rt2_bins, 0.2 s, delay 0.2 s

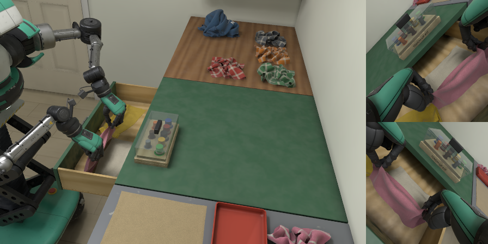R 467 -93 809, -15 0 -99, 97 21 -15, 0, tips 18 45 121, 24 58 125, 5 53 124, -10 43 56, -22 42 51. L 482 97 812, -14 1 -99, -97 20 14, 0, tips 16 -33 123, 22 -46 124, 6 -43 123, -10 -43 56, -22 -42 51. Base. Camera 907 -898 1643, -11 79 -60, 98 17 5

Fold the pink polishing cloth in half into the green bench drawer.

0 134 128 124 127 124 128 255 128 128 128 128 128 128 128 128 128 128 128 128 128 128 128 133 128 124 128 124 128 255 128 128 128 128 128 128 128 128 128 128 128 128 128 128 128 128 128 128
